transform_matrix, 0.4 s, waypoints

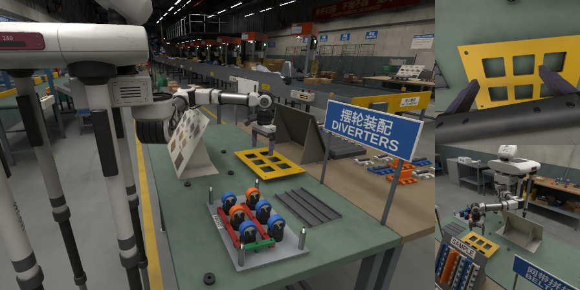R 712 129 117, -1 1 -100, -20 98 1, 110. Base. Camera 217 -794 534, 27 89 -36, 96 -29 -1
matrix: -0.980 -0.196 -0.007 0.712 -0.197 0.980 0.007 0.129 0.006 0.009 -1.000 0.117; gripper: 0.110
base: 0.000 0.000 0.000

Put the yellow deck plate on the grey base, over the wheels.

matrix: -0.999 -0.045 -0.010 0.737 -0.045 0.999 0.006 0.174 0.010 0.006 -1.000 0.112
